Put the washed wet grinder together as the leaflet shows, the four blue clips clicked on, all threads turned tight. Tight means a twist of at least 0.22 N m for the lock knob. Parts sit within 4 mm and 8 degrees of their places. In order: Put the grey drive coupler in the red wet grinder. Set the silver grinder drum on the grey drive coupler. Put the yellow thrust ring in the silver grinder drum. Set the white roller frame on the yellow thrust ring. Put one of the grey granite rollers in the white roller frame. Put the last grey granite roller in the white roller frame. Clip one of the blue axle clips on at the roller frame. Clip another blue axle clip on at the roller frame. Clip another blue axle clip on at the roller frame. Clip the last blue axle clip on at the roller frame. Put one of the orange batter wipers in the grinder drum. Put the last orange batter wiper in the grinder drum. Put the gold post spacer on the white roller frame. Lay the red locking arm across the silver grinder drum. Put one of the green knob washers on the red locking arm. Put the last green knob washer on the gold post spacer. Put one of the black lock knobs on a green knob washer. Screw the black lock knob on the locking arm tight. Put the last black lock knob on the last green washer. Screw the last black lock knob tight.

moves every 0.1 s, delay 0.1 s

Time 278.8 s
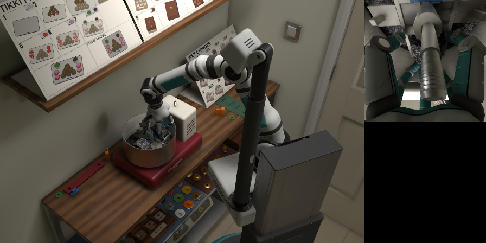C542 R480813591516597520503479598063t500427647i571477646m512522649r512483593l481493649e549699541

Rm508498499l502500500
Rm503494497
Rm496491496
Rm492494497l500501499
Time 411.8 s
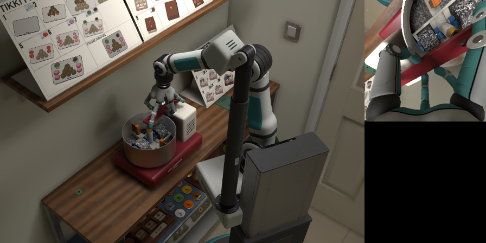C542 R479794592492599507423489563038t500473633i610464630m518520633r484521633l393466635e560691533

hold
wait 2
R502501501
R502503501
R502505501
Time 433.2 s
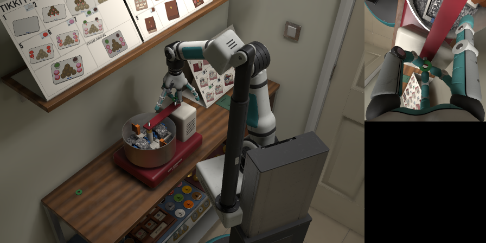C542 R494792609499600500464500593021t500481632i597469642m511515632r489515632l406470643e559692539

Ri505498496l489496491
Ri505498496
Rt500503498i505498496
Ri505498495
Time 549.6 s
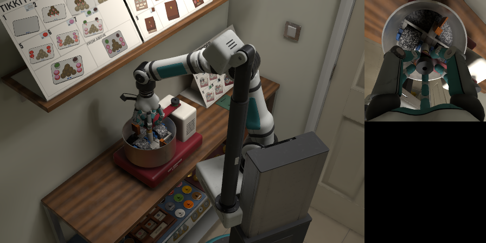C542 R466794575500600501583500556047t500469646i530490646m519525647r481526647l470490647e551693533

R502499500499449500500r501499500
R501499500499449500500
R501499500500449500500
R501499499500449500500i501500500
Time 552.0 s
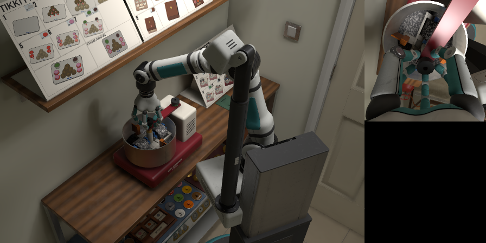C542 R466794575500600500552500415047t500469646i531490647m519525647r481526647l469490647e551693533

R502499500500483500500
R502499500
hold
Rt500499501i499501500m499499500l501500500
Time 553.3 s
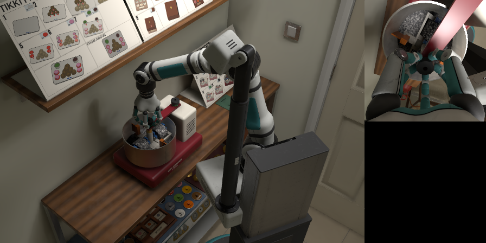C542 R466795575500600501538500408034t500476645i523491646m515519646r485521646l476493645e551693533

R501497500500551501500l518504491
R501497500500552500500
R501497500500552500500
R501497500501551500500
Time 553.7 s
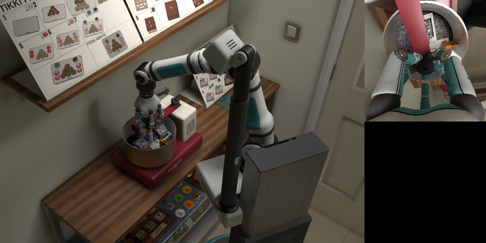C542 R467795575501600500462500408033t500476645i523492646m515519646r485520645l477493645e551693533

R501497500501551500500
R501497500500551501500
R501497500500552501500
R501497500500552500500i482509489r511485491
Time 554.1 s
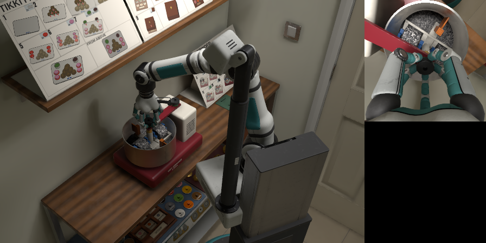C542 R466795574501600500412501452032t500476645i523491646m515519645r485520645l477493645e551693533

R501497500500551500500
R501497500500551500500
R501497500501551500500
R501497500501552501500
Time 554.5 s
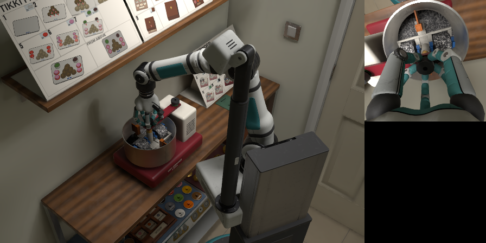C542 R466795574501600500407501538032t500476645i523491646m515519645r485520645l477493645e551693534

R501497500500552501500
R501497501500551500500i482510490l518504491
R501497501500551500500
R501497500500551501500
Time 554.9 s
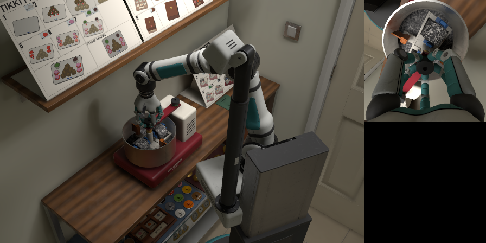C542 R466795574501600500461501592032t500476645i523491646m514519645r485520645l477492645e551693534

R501497500501551501500
R501497500501552500500
R501497500500552500500
R502497500500551501500
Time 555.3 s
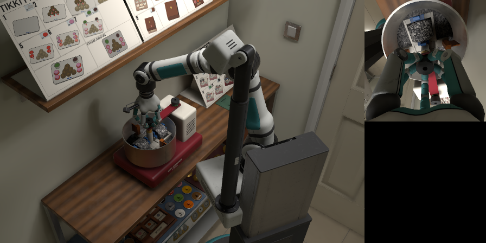C542 R466795574500600500537500593032t500476645i523492646m514519645r485520646l477492645e551693533

R502497500500551501500
R501497500500551500500
R501496500500552500500
R501496500501552500500
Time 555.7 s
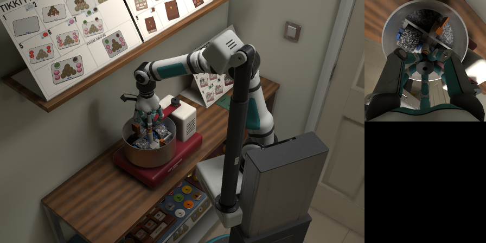C542 R466795575500600500592500540032t500476645i523492646m514519645r484520646l477492645e551693534

R501496500501545500500i483510489r513486490l519503490
R501496500500525500500
hold
hold
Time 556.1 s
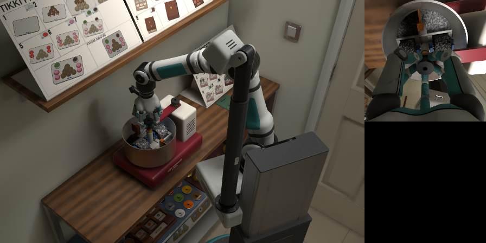C542 R466795575500600500598500480033t500476645i523492646m514519646r485520646l477492645e551693534

R502499499500500500500
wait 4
R501497500t500505498i491505496m494492496r507493496l510502496
R501497500501499501500t500501500i499500500m500499500r500499500l501500500
R501497500501498501500t500499500i501500500m501500500r500501500l499500500
R501498500500498500500m500500499
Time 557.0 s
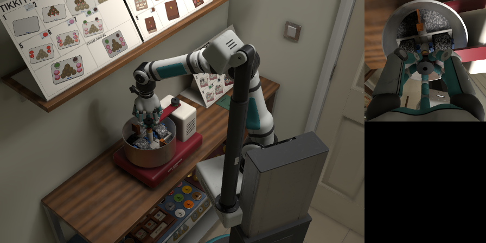C542 R466795575500600500598500479033t500476645i523492646m514520646r484521646l476492646e551693533

R501498500500496500500t500499499i500500499m500500499r500500499l500500499
R501499500500490500500i501500499m501500499r500500499l500499499
R502499499500473500500t500497500i503499500m502502500r499502500l497499500
R502499499500457500500m502502500r499503499l497499500
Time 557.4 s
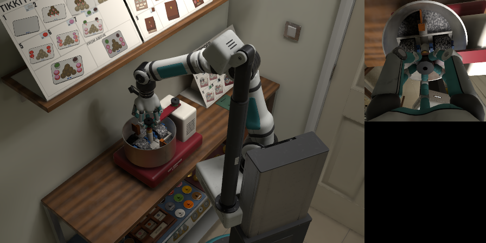C542 R466794575500600500599500488038t500474645i524492646m515521646r482522646l475492646e551693533

R501499500500450500500r500502500
R501499500500449500500i503499500m502502500r500501500
R502499500500449500500t500498501r500501501l498500501
R502499499500449500500m501502501
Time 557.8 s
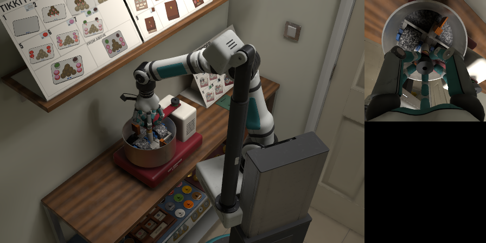C542 R466794575500600500583500555043t500472645i527491646m517523646r482524646l472491646e551693533

R501499499499450500500t500497501i502500501
R501499500499450500500r500501500l499499500
R501499500500449500500
R502499500500449500500
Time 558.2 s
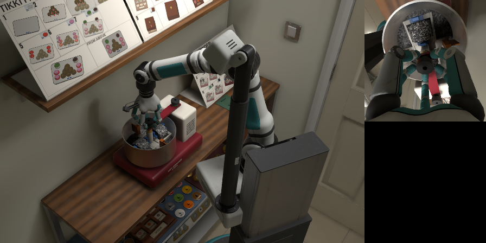C542 R466794574500600499531500595046t500469646i530490646m518525647r482525646l471491646e551693534

R502499499500449500500
R501499500500449500500
R501499500500449500500
R502499500500449500500
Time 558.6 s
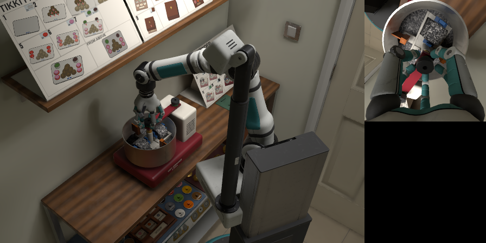C542 R466794575500600500455500589047t500468646i530490647m518526647r482526646l470490646e551693534

R502499499500449500500m501500500
R501499499500449500500
R501499499500450500500
R501499500500450500500
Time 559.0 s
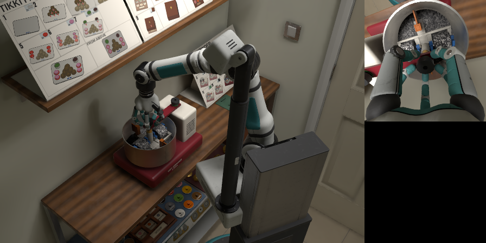C542 R466794575501600500405501531047t500468646i530490647m519525647r482526646l470490646e551693534

R502499500500449500500
R502499500500449500500
R501499499500449500500
R501499499500449500500
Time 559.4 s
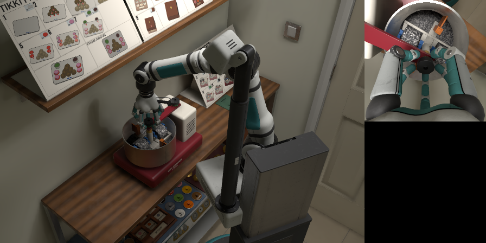C542 R466794575501600500415501448047t500468646i530490647m519525647r482526646l470490646e551693534

R501499500500449500500
R502499500500449500500
R502499500500449500500
R501499499500450500500
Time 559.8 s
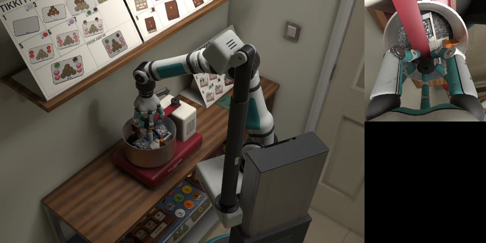C542 R466794575501600500476500403047t500468646i530490647m519525647r482526646l470490646e551693534

R501499499500450500500
R502499500500449500500
R502499500500449500500
R501499500500463501500
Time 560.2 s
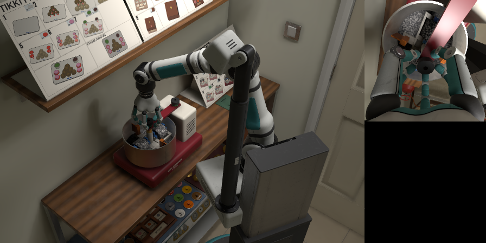C542 R466794575501600500551500414047t500468646i530490647m519525647r482526646l470490646e551693533

R501499499500483501500
hold
hold
R501499500500501500500i499500500m499500500
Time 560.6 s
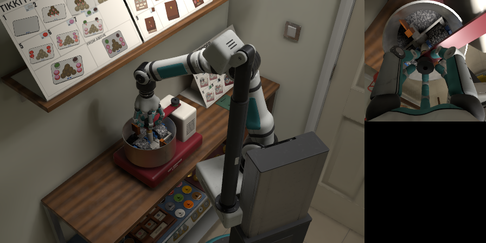C542 R466794574500600501577500436047t500468646i530490647m519525647r482526646l470490646e552693533

R501499500500502500500t500503500i496501500m497497500r502497500l503501500
R501499500500502500500t500504500i495502500m496496500r502496500l504502500
R502499500500503500500t500504500i495502500m497495500r502496500
R502499500500508500500t500504500i495502499m497496499r503496500l504502500
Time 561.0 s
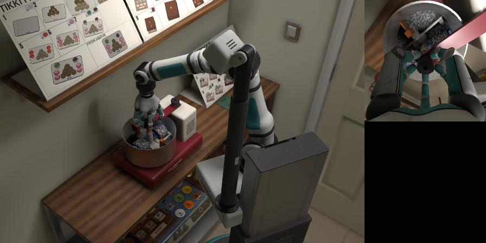C542 R466794575500600500576500435044t500470646i529491647m518524647r482525646l471490646e551693533

R501499499500525500500t500504500m499499499r503496500l504501500
R501499499500542500500t500501499i496501498m497496498r502497499l503501499
R501499500500549500500t500506497i489504495m492490495r505490495l510503495
R501499500500551500500t500512494i482506490m488484490r509484490l517505491
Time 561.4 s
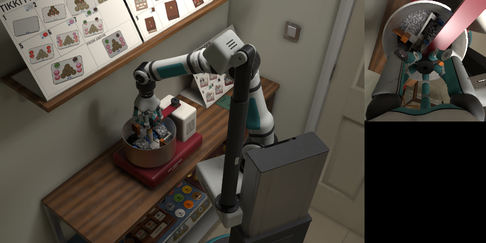C542 R466794575500600500547500412036t500474646i524492646m516521646r486522647l476492646e551693533

R501499500501552500500t500513493i481507489m488483489r510482489l518506490
R501498500501551501500t500512494
R501498500500551501500i482508490m489484490l517505491
R501498500500552500500r508483490
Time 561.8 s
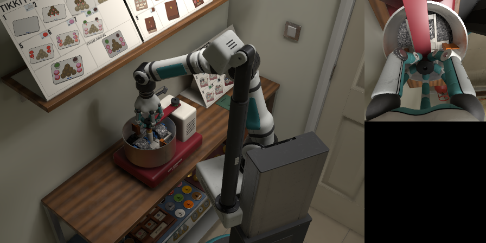C542 R467795574501600501472501404033t500475645i522492645m514519646r487521646l477493645e551693533

R501498501500548500500m488485490
R501498500500541500500
R501498500500537500500i483511490r506482491l517503491
R501498501500536500500
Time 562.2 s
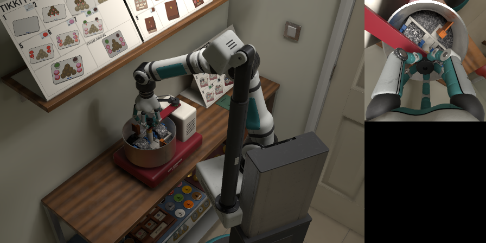C542 R466795574501600500416501445032t500476645i522490645m516518645r488522645l477494645e551693534

R501498501501537501500i483514490m485488491r504480491l518500491
R501498500501537501500
R501498500500530500500i484515489r502479490l518499491
R501498501500521500500i485516490m484489491l519498491
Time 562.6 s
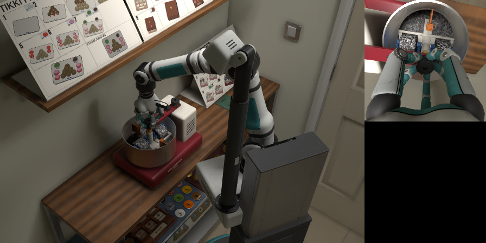C542 R466795574501600500400501496032t500476645i521489646m516517645r489522646l476495645e551693533

R501498501500515500500
R501498500500513501500i485518489m483490491r501478490l519497491
R502498500500513501500
R502498501500514500500i485519489r501478490l520496490
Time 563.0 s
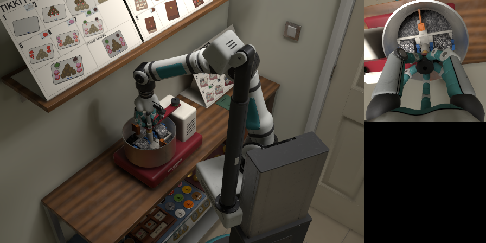C542 R466795574501600500402501518032t500476645i521489646m516517645r489522645l476495645e551693534

R501498501501514500500
R502498501501513500500i485519489m483490491r501477490
R502498501500513500500
R502498501500514500500i486519489r500477489l521496490
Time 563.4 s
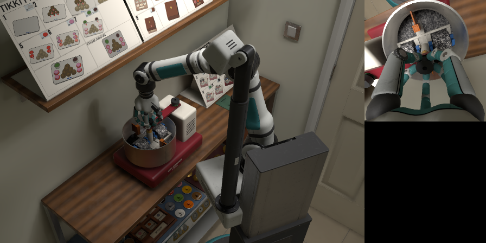C542 R466795574501600500407501536032t500476645i521490646m515517645r488521646l476494645e551693534

R502498501500514500500
R502498501500513500500
R502498501500513500500m483491491l521495490
R502498501501514500500
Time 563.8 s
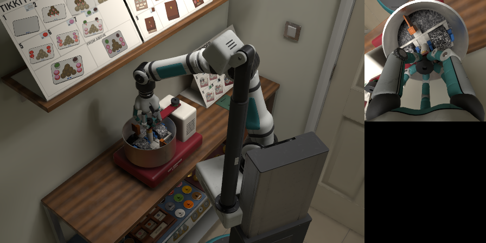C542 R466795574501600500415501552032t500476645i521490646m515517646r487521646l476493645e551693534

R502498500501514500500
R502498500500514500500
R502498501500514500500l521493490
R502498501500514500500
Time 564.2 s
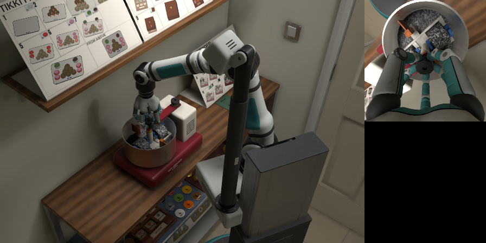C542 R466795574501600500425500566032t500476645i521490645m515517646r487521646l476494645e551693534

R502498500500521500500
R502498500500531500500m482492491l522493490
R501499500500500500500
hold
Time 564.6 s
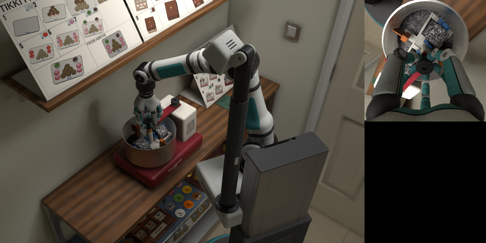C542 R466795574501600499450501586032t500476645i521490645m515517646r487521646l476493645e551693534

R502499500
Rm487490491l521497489
hold
R502499500500500500500
Rm488490492r504479490l522498489
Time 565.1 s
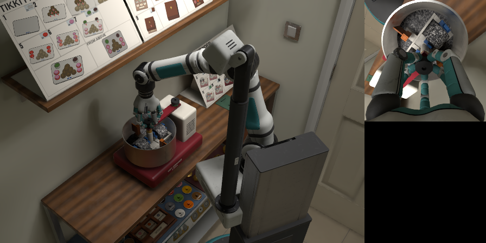C542 R466795574501600499438501579032t500475645i521492645m511519645r484520646l476490646e551693534

R502499500
Ri487517490m489489492
hold
R501499500500500500500
Rm490489492l522499489
hold
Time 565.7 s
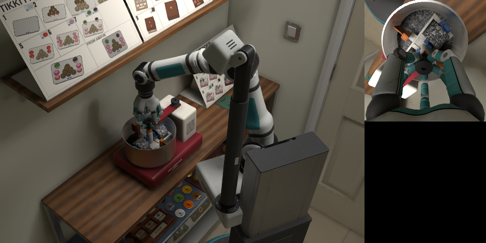C542 R466795574501600499437501578032t500475645i521493645m511519645r483519646l476490646e551693534

Ri487516490m491489493r505479489l521500490
R502499500t500508496i490508494m494492496r505488494l514501494
Rt500502499i498503499m499498499r501497499l504500499
R503499500t500499500i501500500m500501500r499500500l500499500
Rr499500500l500499500
R503499500500499500500t500499500i501501500m500500499r499500500l500499500
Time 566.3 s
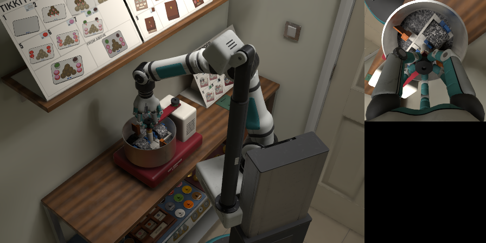C542 R466795574501600499437501578035t500474646i522491646m512520646r484521646l474491646e551693534

Rt500499500m500501500r499500500l499499500
Rt500496500i503500500m501503500r497502500l496499500
Ri504499499m501503499r496503499
R501499500t500498500i504499499m501503499l498499500
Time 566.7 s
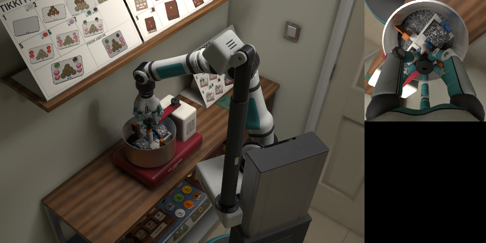C542 R466795574501600499437501577039t500472646i524491646m513522646r482522646l473490646e551693534

Ri504499500m502502500r499502500l499500500
Rt500499501i504499501m504503501r500502501l499500500
R501493499t500498501m504502501r501502501l498501500
R501484500i502500501
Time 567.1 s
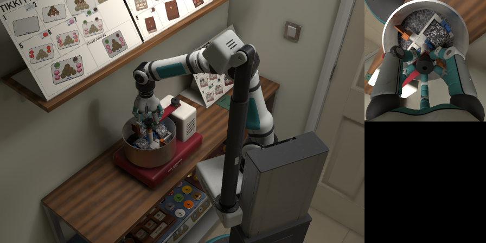C542 R466795574501600499437501577045t500469646i529490645m515525645r480525646l471489646e551693534

R502477500i502500501m502501501
R502476499t500499500
R506481498
R511489498
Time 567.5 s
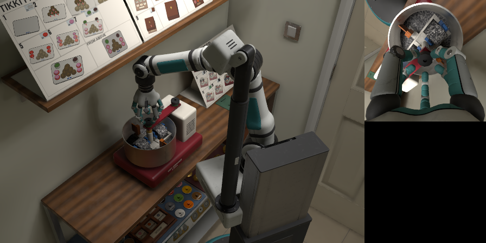C542 R466786574501600500437501577049t500468647i531490647m519526647r480526646l469490646e553692532

R522494498
R534498498
R542498500
R545498503
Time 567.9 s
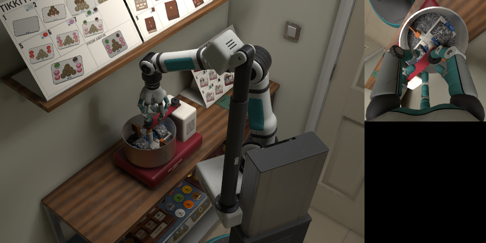C542 R475784574501600499437501577049t500467647i531490647m519526647r480526646l469490646e561690529

R541498504
R535498503
R528498503
R521498503
